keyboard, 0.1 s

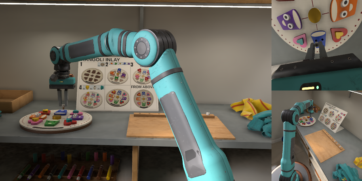R -332 335 1384, 1 100 0, -100 1 -2, 15. Camera 404, 0 19 98, 100 -2 0

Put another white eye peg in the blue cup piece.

> a1 x1
